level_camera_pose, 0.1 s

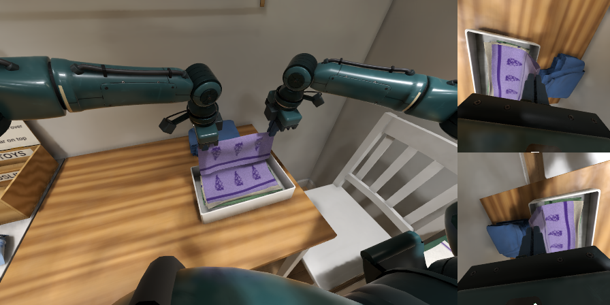R 138 326 463, -9 95 29, 29 30 -91, 2. L -71 327 395, -10 95 30, -29 -31 90, 2. Base. Head -18 42. Camera 1297, 0 67 74, 100 0 0
R534581366491595529529530409002 L482582349490595530471469590002 B500500500 E500500

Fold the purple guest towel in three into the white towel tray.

R533586370492596526529528409001 L481586354491596527470472591001
